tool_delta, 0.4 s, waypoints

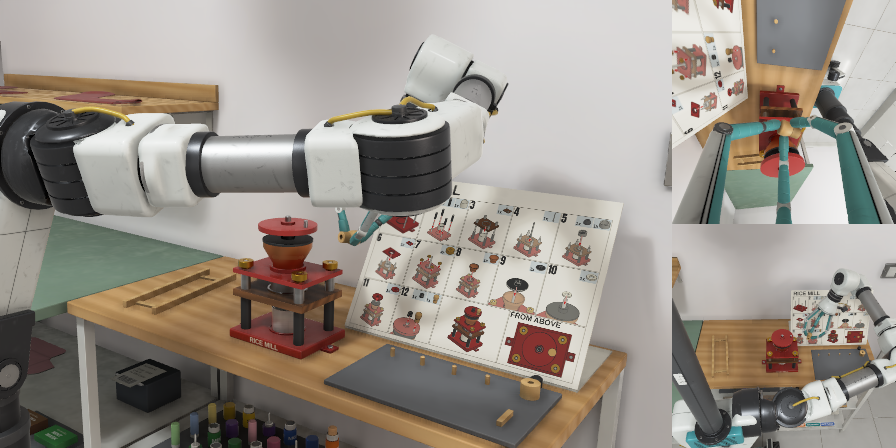R 37 270 1104, -40 91 10, -80 -29 -53, 17, tips 0 -12 198, 14 9 199, -14 8 199. Base. Camera 471, 1 22 97, 100 -2 0

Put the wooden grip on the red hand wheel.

R477521471505461420485t500508497i487493495m514493495 B500500500
